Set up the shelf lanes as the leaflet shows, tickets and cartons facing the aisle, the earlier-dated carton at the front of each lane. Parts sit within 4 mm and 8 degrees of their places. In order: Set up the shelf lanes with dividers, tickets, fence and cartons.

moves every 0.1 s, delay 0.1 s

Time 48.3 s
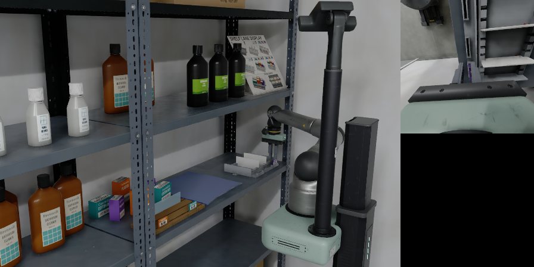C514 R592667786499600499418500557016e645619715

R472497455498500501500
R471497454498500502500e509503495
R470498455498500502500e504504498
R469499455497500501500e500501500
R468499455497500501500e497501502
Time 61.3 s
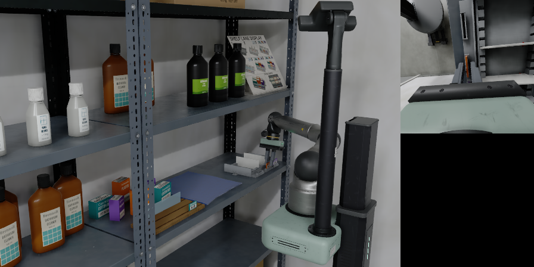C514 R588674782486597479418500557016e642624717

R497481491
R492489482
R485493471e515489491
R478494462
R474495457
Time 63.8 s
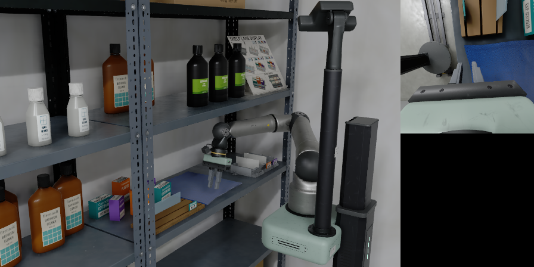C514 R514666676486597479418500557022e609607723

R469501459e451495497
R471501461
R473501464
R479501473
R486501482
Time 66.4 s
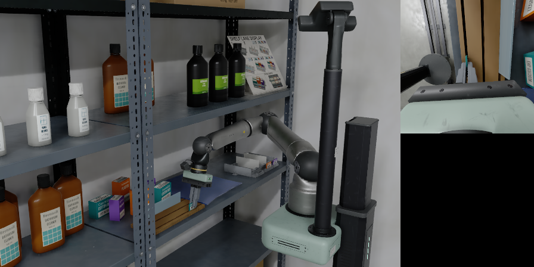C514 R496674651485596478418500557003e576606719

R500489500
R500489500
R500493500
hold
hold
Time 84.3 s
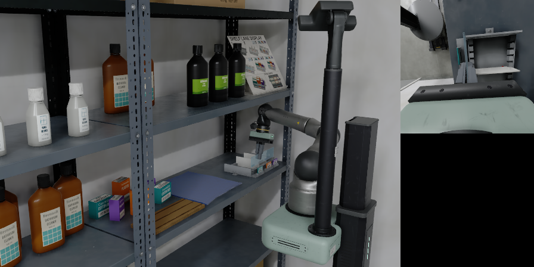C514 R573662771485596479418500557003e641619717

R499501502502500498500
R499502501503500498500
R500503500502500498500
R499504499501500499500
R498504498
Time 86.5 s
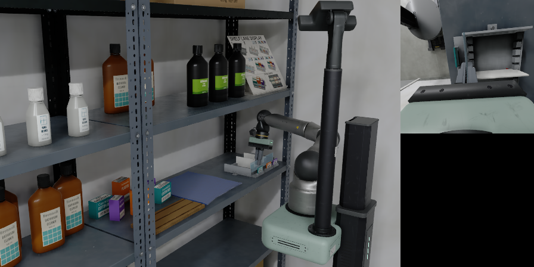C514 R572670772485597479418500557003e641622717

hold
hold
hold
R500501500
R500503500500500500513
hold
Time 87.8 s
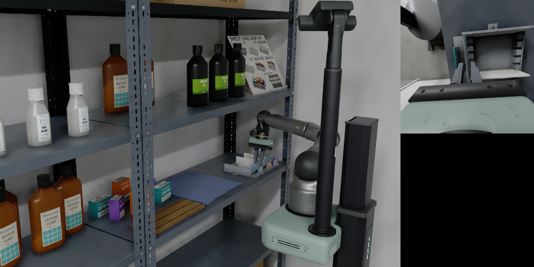C514 R572669772485597479418500557016e641622717

R492482493498502501500e499495500
R482489486497505503500
R473495477495509504519
R465497470494511505500
R461497467493512506540
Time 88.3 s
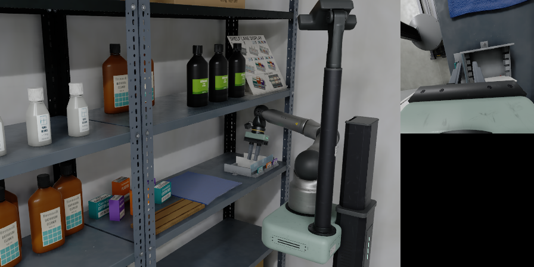C514 R563662764479595475424500565035e641620717

R459497466493512507540e502513499
R459497466494512508540e501514500
R460497465494512508535e501513500
R460497466494512508500e500510500
R459498466495512508500
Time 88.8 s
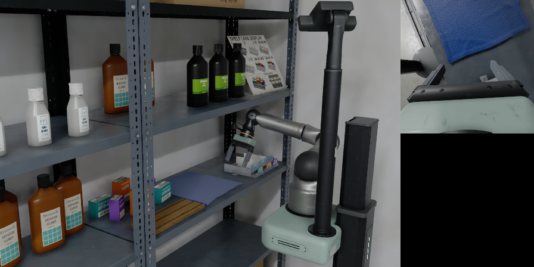C514 R541660744461587471441500581110e641626717

R460498466495512508500
R463497468496512508500e497511501
R466498472497510508500
R474498479497508506500
R483499486498505504500
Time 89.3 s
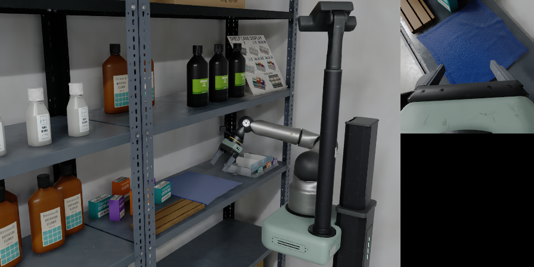C514 R521659727444579475459500591110e640630718

R491499493
R497500498500501501500
hold
hold
B500502500
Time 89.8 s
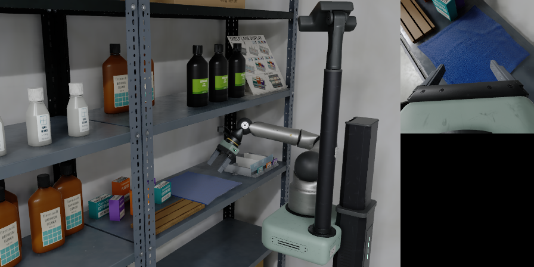C514 R517659724440577476463500593110e639631718

B500510500
B500524500
B500537500
B500542500
B500535501
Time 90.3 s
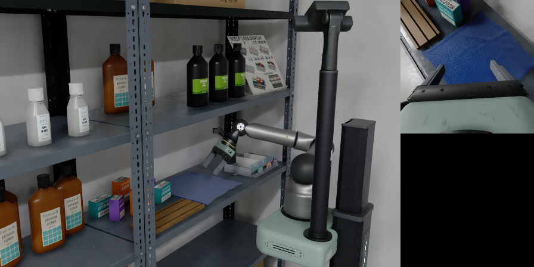C514 R511659715440577476463500593110e633631710

B500520501
hold
hold
hold
hold
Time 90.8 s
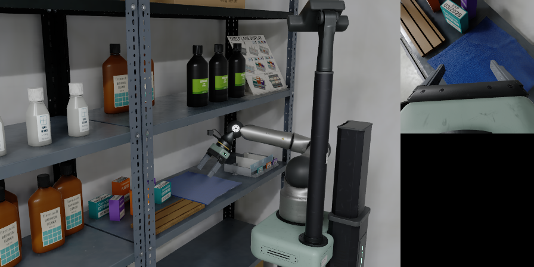C514 R506659708441577476463500593110e628631702

hold
R499499499
R491496492500503501500
R481492484499506502500
R472489477499508503500
R467487473499510503500e481484507
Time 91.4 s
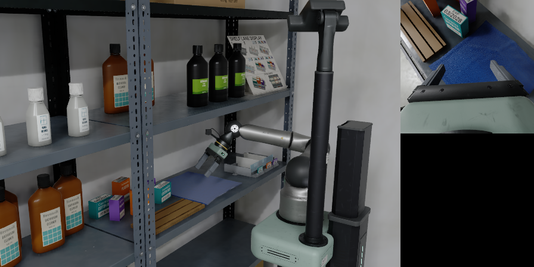C514 R502657705438576478467500594110e626629703

R465485470499511503500e478479507
R464485469500511504500e474474506
R463487469500511504500e469474506
R463488469499512504500e466477506
R463492469499512504500e462480505
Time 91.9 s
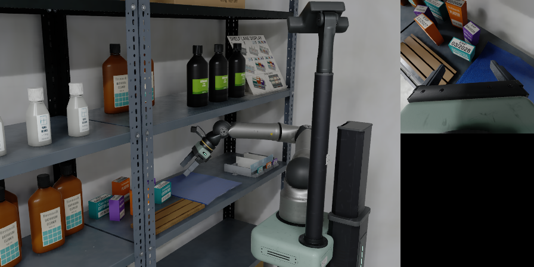C514 R483649688431572491487500599110e612616707

R463495468500511504500e455483503
R463496468500511504500e452489502
R464497469500511504500e448492499
R466498471500511503500e448496497
R470499474500510502500e451499495
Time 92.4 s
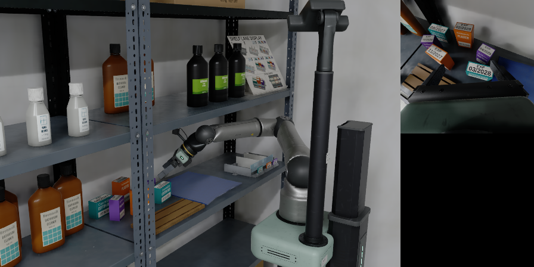C514 R462646671426567506508500600110e587608708

R477500480500507502500
R484500487501505502500
R492499494
R498500498
hold
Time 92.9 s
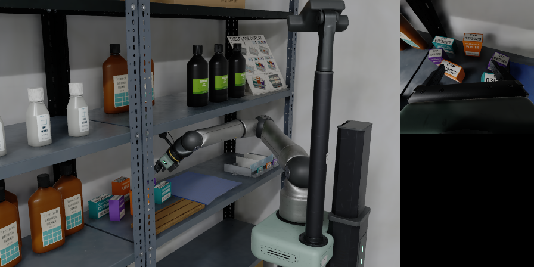C514 R451646661425564516521500598110e569607705

hold
R486502500500500502500
R470503500500501505500
R457505499501502507500e467517493
R451504497502504507500e458518488
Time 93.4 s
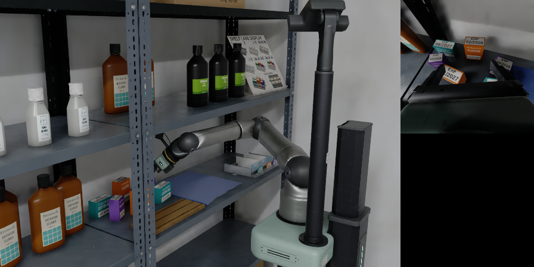C514 R445647661423562516521501598110e564609704

R448503494502505506500
R448500490501506504500
R451498488501507502500
R455497485500508500500
R467502483499509497500e460501470
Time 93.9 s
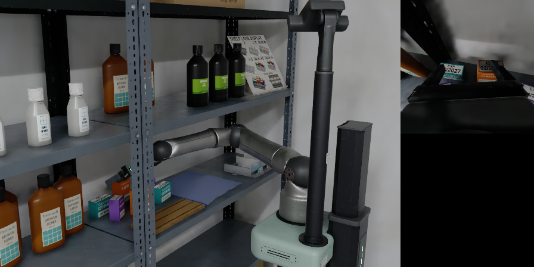C514 R417648657420554525530500595110e539614693

R480509482497509493500e465503471
R492518483496509491500
R499522483495509490500
R503520487496507491500
R503515491497504494500
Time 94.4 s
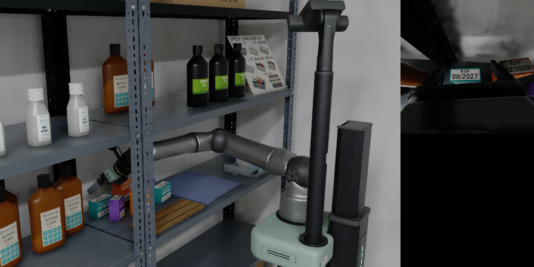C514 R407655647433566534546501589110e521615678

R502508496498502497500
hold
hold
R500504500
R500508500
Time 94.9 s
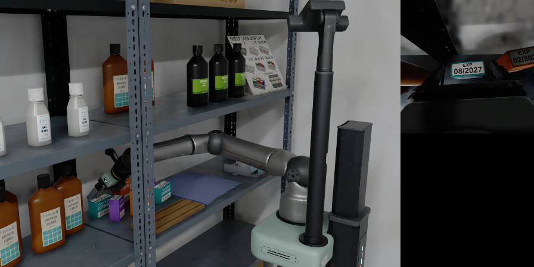C514 R408659645439571535550500587110e519616675

R500511500
R500512500
R500509500
R500505499
R500503500
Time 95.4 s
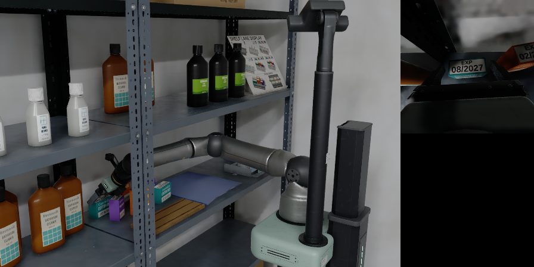C514 R408664645439571535550500587110e519619676

R500501500
hold
R500500500500500500474
hold
R500500500
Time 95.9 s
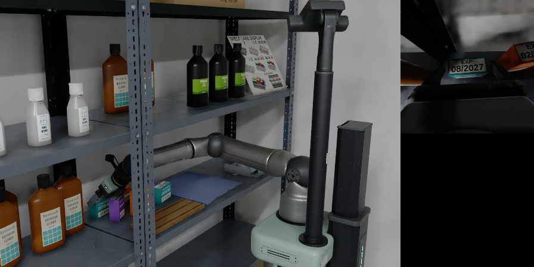C514 R408665645439571535550500587095e519619676

hold
R500499500
R500497500
R500495500500500500492
R500493500
R500493500
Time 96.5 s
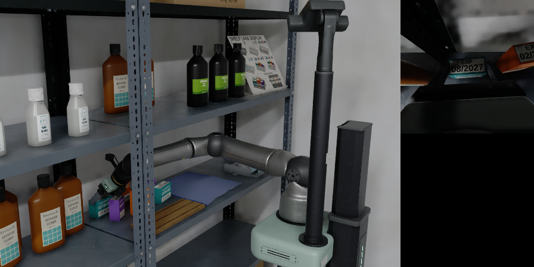C514 R408664645439571535550500587089e519618676

R500495500e501501501
hold
hold
R501490501502497503500
R501478503504494506500
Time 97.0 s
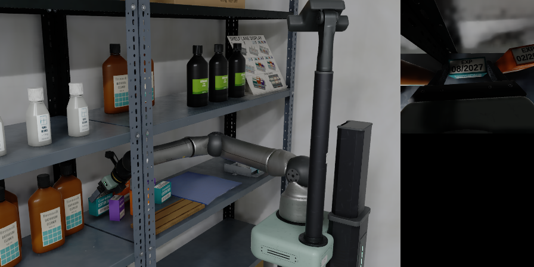C514 R408662645439571535550500587089e519618676

R502467507505491510500
R504463508506489512500e524491522
R508460512506488513500
R510462515504488513500
R516468520503490513500
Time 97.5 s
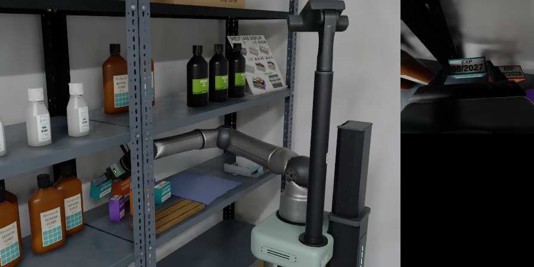C514 R410644649421554529534499594089e529612686

R522475525503493512500
R530487531503496508500e543507526
R535498534502500505500
R538507536500503502500
R540512536499505500500
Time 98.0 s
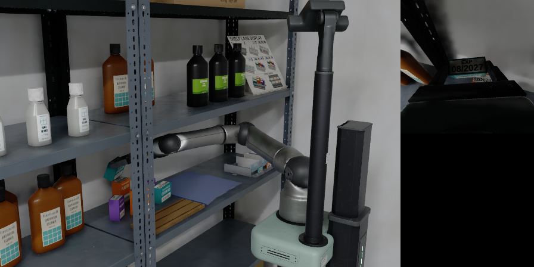C514 R424634664410538522524499597089e553614700

R541512535500506499500e543506514
R542510535500507498500e543504511
R542507534499507498500e543502508
R543505534499507497500e546497506
R544503533499506497500e547496503
